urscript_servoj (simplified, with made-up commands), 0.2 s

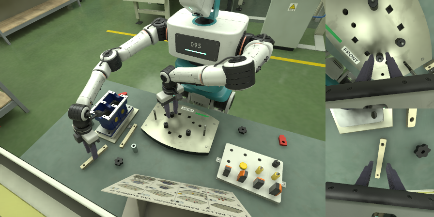R joints 82 23 -88 42 -100 74 -150, 681 -276 45, 20 -4 -98, 18 98 0, 42. L joints 106 0 -111 109 -81 65 -11, 307 -47 67, 0 0 -100, 91 -42 0, 37. Torso joints 347. Base. Camera 818 277 796, -53 -39 -75, -51 85 -8
right: servoj([1.4332, 0.4027, -1.5355, 0.7334, -1.7485, 1.2838, -2.6119])
right: rq_move(172)
left: servoj([1.8440, 0.0069, -1.9423, 1.8944, -1.4104, 1.1423, -0.1990])
left: rq_move(181)
set_torso([0.347])
set_base([0.000, 0.000, 0.0000])

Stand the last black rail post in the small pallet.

right: servoj([1.4333, 0.4033, -1.5356, 0.7350, -1.7488, 1.2839, -2.6110])
left: servoj([1.8997, 0.0342, -1.8715, 1.9043, -1.3356, 1.2023, -0.2242])
set_base([0.000, 0.000, -0.0002])
